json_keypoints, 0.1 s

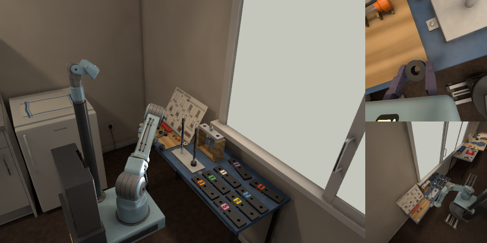R 475 440 26, 63 -11 -76, -17 -99 0, 39. Base. Camera -249 -862 1108, 48 72 -50, 84 -54 3
{"arm": {"points": [399.2, 453.1, 117.6, 480.4, 468.7, 25.8, 470.3, 411.0, 25.8]}, "base": [0.0, 0.0, 0.000]}

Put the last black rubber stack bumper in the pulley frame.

{"arm": {"points": [399.6, 455.0, 117.0, 480.8, 470.5, 25.2, 470.7, 412.8, 25.2]}, "base": [0.0, -0.2, 0.000]}
